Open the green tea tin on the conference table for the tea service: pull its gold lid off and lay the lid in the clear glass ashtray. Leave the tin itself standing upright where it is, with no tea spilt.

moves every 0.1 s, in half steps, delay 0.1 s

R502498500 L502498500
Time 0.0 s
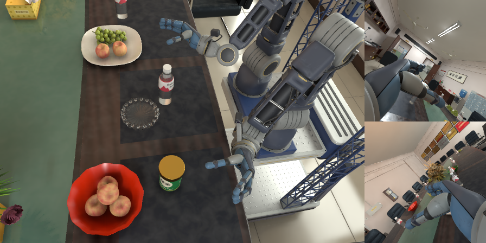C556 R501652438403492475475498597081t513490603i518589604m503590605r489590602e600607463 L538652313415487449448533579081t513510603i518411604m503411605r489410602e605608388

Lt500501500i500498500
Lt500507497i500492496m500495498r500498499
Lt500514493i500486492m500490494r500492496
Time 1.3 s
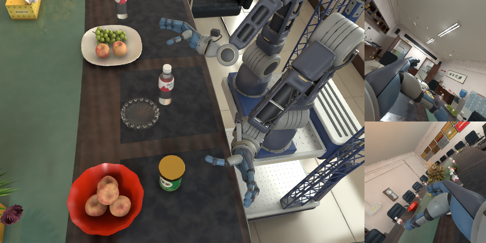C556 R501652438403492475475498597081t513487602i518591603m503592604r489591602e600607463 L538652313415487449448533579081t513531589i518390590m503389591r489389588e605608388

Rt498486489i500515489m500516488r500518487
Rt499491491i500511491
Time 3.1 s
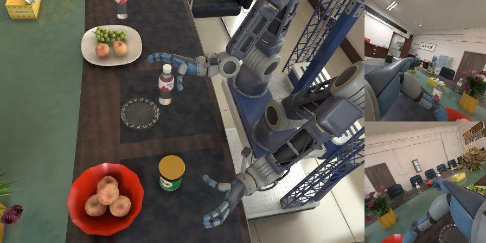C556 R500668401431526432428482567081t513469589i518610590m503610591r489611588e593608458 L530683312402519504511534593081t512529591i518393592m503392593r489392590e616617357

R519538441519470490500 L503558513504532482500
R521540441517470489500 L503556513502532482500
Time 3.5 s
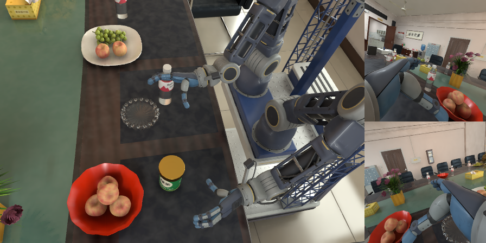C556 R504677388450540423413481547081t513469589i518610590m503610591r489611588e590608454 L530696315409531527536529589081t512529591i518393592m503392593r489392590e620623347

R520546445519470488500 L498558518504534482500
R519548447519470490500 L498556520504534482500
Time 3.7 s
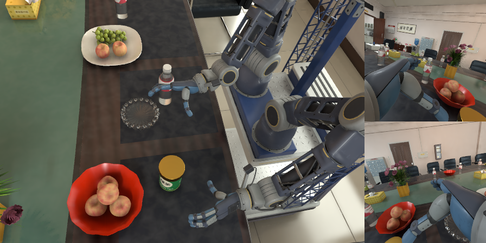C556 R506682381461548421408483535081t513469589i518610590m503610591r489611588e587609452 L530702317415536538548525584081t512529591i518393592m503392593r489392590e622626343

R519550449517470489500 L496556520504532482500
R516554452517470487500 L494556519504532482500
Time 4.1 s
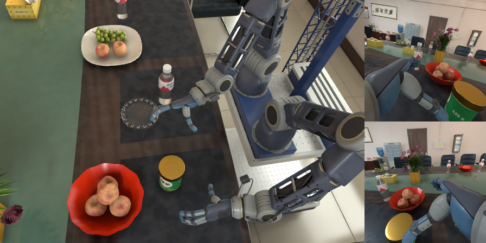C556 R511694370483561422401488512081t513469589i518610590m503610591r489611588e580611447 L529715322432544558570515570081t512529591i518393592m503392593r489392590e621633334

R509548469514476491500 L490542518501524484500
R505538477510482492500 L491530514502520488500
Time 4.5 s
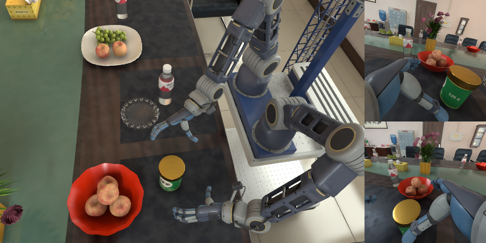C556 R512705364499568427400494495081t513469589i518610590m503610591r489611588e571614442 L528724326448550570582506557081t512529591i518393592m503392593r489392590e616638329

hold
L502498502
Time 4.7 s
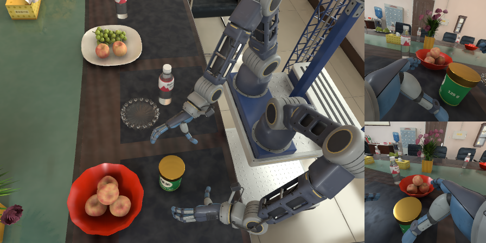C556 R512706363502569428400495493081t513469589i518610590m503610591r489611588e569615442 L527725326450550571583504555081t512529591i518393592m503392593r489392590e614639328

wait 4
R503496503 L502496502
hold
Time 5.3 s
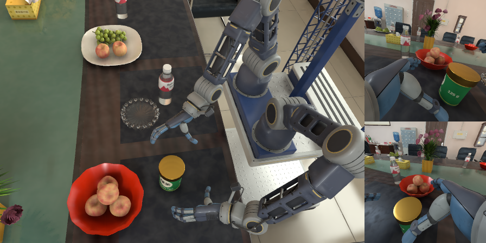C556 R512706363502569428400495493081t513469589i518610590m503610591r489611588e569615442 L527725326450550571583505555081t512529591i518393592m503392593r489392590e614639328

L502496502
hold
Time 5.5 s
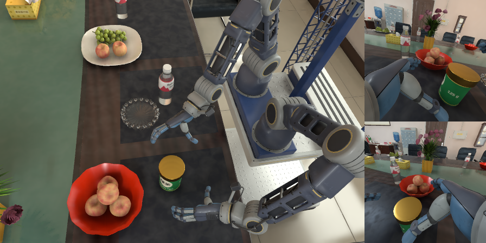C556 R513706363502569428400495493081t513469589i518610590m503610591r489611588e570615442 L527725326450550571583505555081t512529591i518393592m503392593r489392590e614639328

hold
R499508496t500503503i500495504m500495504r500494504 L495506515t500496503i500506504m500504503r500505504
R498522491t500505505 L486518530t500495504m500504504e497516485
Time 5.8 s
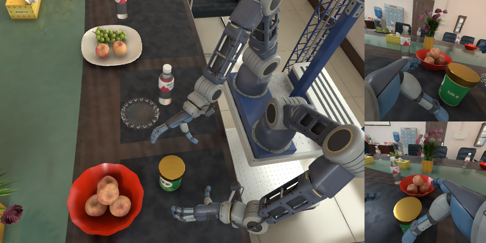C556 R513706363502569428400495493081t513469589i518610590m503610591r489611588e570615442 L527725327450550571583505556081t512529591i518393592m503392593r489392590e614639328

R497534483i500495504m500495504r500495504 L474530546500502500500i500506504m500504504r500505504e490528478
R499542477i500496504m500495504r500496504 L468536555i500504503m500504504r500504503
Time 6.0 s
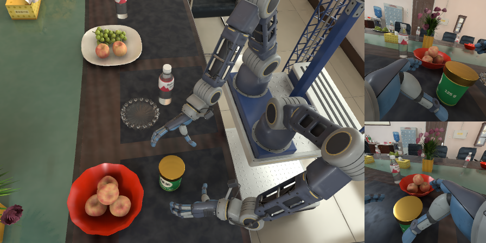C556 R512709362502569428400495493081t513472592i518606593m503606594r489606591e567616440 L525728330450550571583505555081t512526594i518397595m503395596r489396593e613640327

R498544471i500496503r500496503 L464540562t500498501m500504503
R501540467t500501501 L462538562
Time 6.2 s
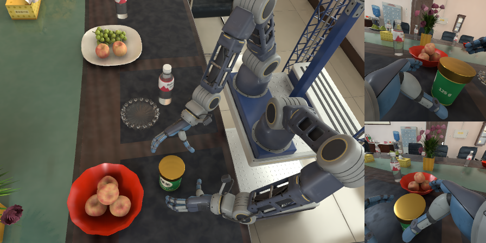C556 R512714359502569428400495493081t513474594i518604595m503604596r489605593e564619437 L521732336451550571584504555081t513524596i518399597m503397598r489398595e612644324

R500536469t500502501i500498501 L468534555t500498502
R501528474 L474528546t500498501i500502501m500502501
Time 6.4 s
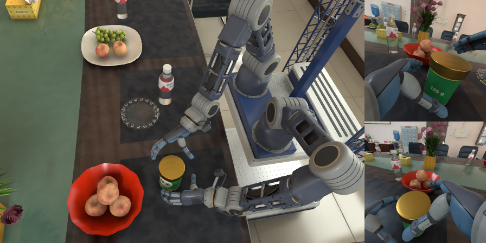C556 R512719355502569428400495493081t513475595i518602596m503602597r489602594e561622432 L517736343451550571584504555081t512523596i518400598m503399599r489399596e608648321

R502520482t500503502i500497502m500498501 L481522533t500500501i500499500m500501500
R503512486t500500501i500500501m500499500 L485514523t500498500i500501501m500501500
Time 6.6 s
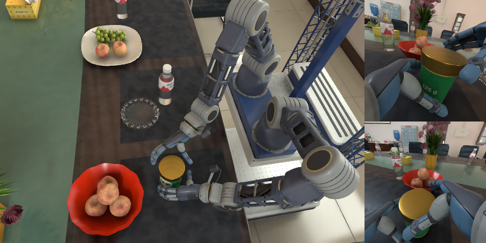C556 R512722352502569428400495493081t513476595i518601597m503602598r489602595e559624429 L514739347451550571584504555081t513521597i518401598m503400599r489399596e604651320

R501506494t500501501i500498501m500499501 L493506513t500499500i500499499m500499499
Rt500507503i500495502m500497501 Lt500499500m500499500
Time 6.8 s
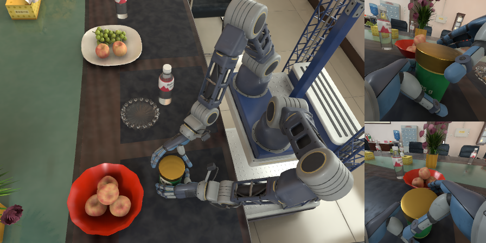C556 R512723351502569428400495493081t513477596i517601598m503601598r489602595e558625427 L513741349451550571584504555081t513521597i518401598m503401599r489399596e601653319

Rt500501500i500500499m500501500 Lt500501500i500499499
hold
R502498500t500499500i500497502m500496503r500495504 Lt500498502i500505504m500506504r500506504
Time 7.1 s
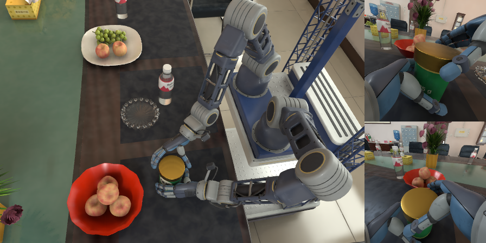C556 R512723351502569428400495493081t513481598i517597599m503600599r489602595e558626427 L513741349451550571584504555081t512520597i518400598m503400599r489399596e601653319

Rt500510506i500491506m500488507r500489507 Lt500488506i500511507m500513506r500512506
Rr500489507 Li500512507r500512506
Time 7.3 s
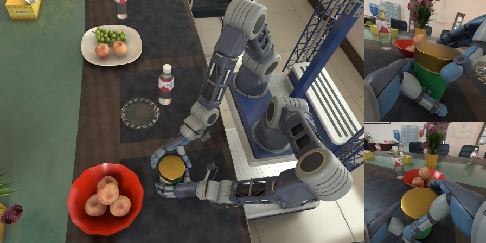C556 R512723351502569428400495493081t513479597i518599598m503601599r489601595e558626427 L513741349451550571584504555081t512521598i518401598m503400600r489400596e601653319

Rt500510505i500490505m500488504r500488504 Li500515505m500512503r500512503
Rt500503501i500488503m500488501r500488502 Lt500493502i500513502m500510501r500510501
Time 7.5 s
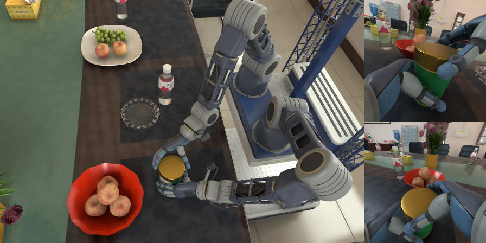C556 R512723351502569428400495493081t513485601i517593602m503592604r489593600e558626427 L513741349451550571584504555081t512513602i518408603m503410604r489409601e601653319

Ri500501500m500487501r500488500 Lt500491501i500499499m500513500r500513500
Rt500514504i500497501m500498501r500498500 Lt500492501m500512500r500513500
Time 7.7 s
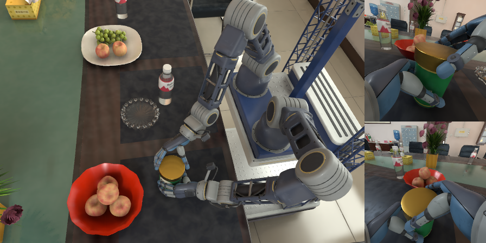C556 R512723351502569428400495493081t513486602i517589604m503587605r490586602e558626427 L513741349451550571583504555080t512509603i517416605m503416605r490415602e601653319

Rt500530505i500493502m500498501 Lt500501500i500504501m500501500r500505500
Rt501540504i500482503m500494501r500504500 Lt500488502i500516502m500504500r500503500
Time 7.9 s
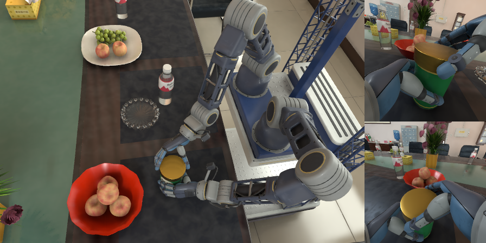C556 R512723351502569428400495493081t513486602i517589604m503585605r490581602e558626427 L513741349451550571584504555077t512506604i517413604m503419605r489423602e601653319

Rt500536502m500490500 Lt500475502i500523502m500508500r500503500
Rt500535502i499476505m500484500r500496500 Lt501469501i500520501m500511500r500505500
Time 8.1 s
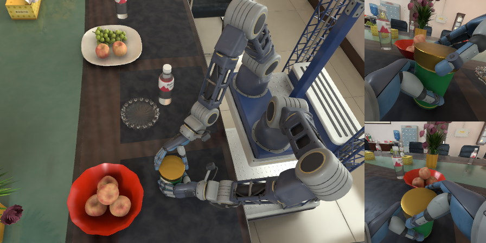C556 R512723351502569428400495493081t513492604i518590604m503588606r489584602e558626427 L513741349450550571583505555075t513506604i517418605m503419605r489423602e601653319

Rr500496500 Lt500468501i500523500m501516499r500506500
Ri499475505m501483500r500494501 Lt500466501i500523499
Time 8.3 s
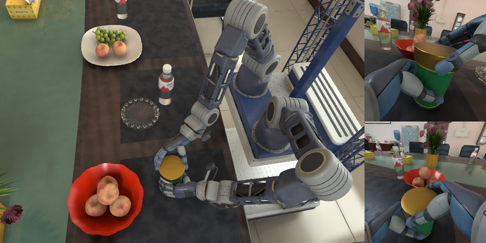C556 R512723351502569428400495493081t513493604i518590604m503588605r489585602e558626427 L512741349451550571584504555072t513504605i518420605m503419605r489423602e601653319

hold
hold
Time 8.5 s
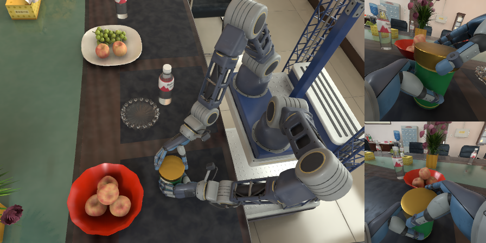C556 R512722351502569428400495493081t513492604i519590604m503587605r489583602e558626427 L512741349451550571583504555071t514504605i518420605m503420605r489424602e601653319

R502496500500500500500 L503500503
R502492500 L502502502
